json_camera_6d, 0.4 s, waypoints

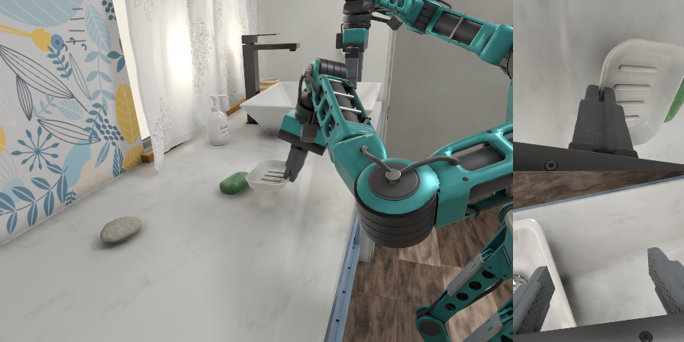R 246 -230 861, 5 91 41, -37 40 -84, 94. L 73 5 712, -24 83 50, -90 -39 21, 3. Camera 371, -6 -91 -41
{"right": {"position": [0.246, -0.230, 0.861], "rotation": [0.928, 0.106, -0.358, -0.370, 0.399, -0.839], "gripper": 0.094}, "left": {"position": [0.073, 0.005, 0.712], "rotation": [-0.372, 0.398, -0.839, -0.896, -0.391, 0.212], "gripper": 0.003}}

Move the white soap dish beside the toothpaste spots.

{"right": {"position": [0.264, -0.236, 0.873], "rotation": [0.927, 0.102, -0.361, -0.370, 0.401, -0.838], "gripper": 0.094}, "left": {"position": [0.124, -0.024, 0.787], "rotation": [-0.373, 0.401, -0.836, -0.895, -0.393, 0.211], "gripper": 0.000}}
